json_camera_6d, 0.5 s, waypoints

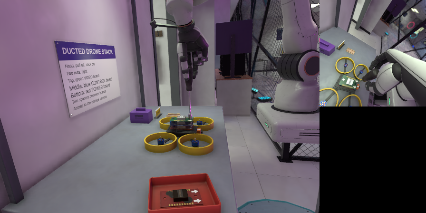R 126 -136 805, 8 97 23, 43 -25 87, 46, tips 21 33 176, 34 101 178, 9 100 178, -14 57 93, -31 56 82. Base. Camera 1215, -8 -97 -25
{"arm": {"position": [0.126, -0.136, 0.805], "rotation": [-0.897, -0.033, 0.441, 0.435, -0.246, 0.866], "gripper": 0.046, "thumb": [0.021, 0.033, 0.176], "index": [0.034, 0.101, 0.178], "middle": [0.009, 0.100, 0.178], "ring": [-0.014, 0.057, 0.093], "little": [-0.031, 0.056, 0.082]}, "base": [0.000, 0.000, 0.000]}

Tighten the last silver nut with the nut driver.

{"arm": {"position": [0.127, -0.138, 0.804], "rotation": [-0.826, 0.196, -0.528, -0.558, -0.157, 0.815], "gripper": 0.046, "thumb": [0.021, 0.032, 0.176], "index": [0.034, 0.101, 0.178], "middle": [0.009, 0.101, 0.178], "ring": [-0.014, 0.057, 0.094], "little": [-0.030, 0.055, 0.085]}, "base": [0.000, 0.000, 0.000]}
